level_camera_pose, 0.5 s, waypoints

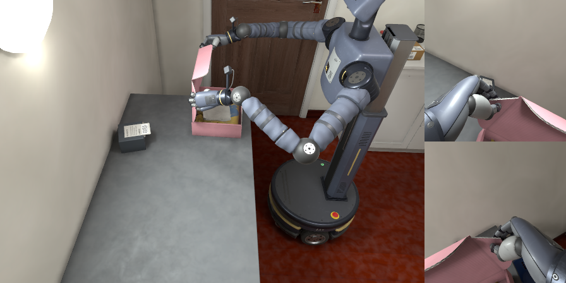R -34 819 1448, -55 47 -69, -79 -1 61, 0, tips 15 43 122, 20 56 125, 4 58 125, -13 60 123, -27 54 109. L -64 813 1099, -41 47 78, 89 1 46, 0, tips 14 -40 124, 20 -52 125, 3 -54 125, -13 -56 123, -28 -50 109. Base. Camera 1879, 1 70 71, 100 -1 0
R492705612445547431421499561000t500500500i500500500m500500500r500500500l500500500 L484703525459547578589501546000t500500500i500500500m500500500r500500500l500500500 B500500500

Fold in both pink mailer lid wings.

R494705608436547439430499572000t503508497i500494498m500496498r500495497 L486704528448547572581501558000t503489497i500505498m500504498r501506498l500499500
